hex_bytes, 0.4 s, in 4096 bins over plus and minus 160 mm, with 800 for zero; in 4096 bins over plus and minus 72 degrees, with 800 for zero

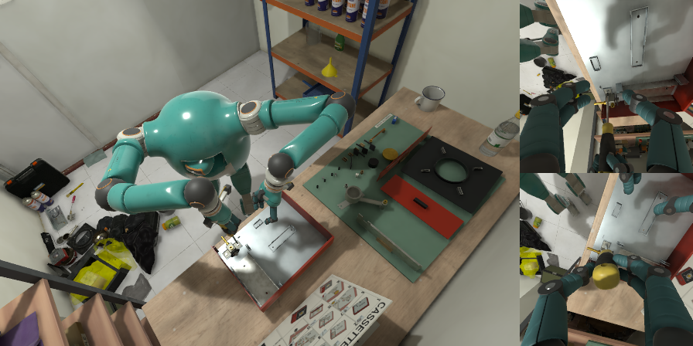R -207 766 319, 3 100 5, 91 0 -41, 23, tips 0 -22 145, 12 17 145, -12 19 146. L -98 830 381, -32 93 -17, 44 -1 -90, 46, tips 0 32 145, 12 -31 147, -12 -31 146. Base. Camera 972, -11 83 54, 99 13 0

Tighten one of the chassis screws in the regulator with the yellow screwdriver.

7F480185F7FC7FF844EFD800800800800800800800800800800800800800800800A3E800800800800800800800800800800800800
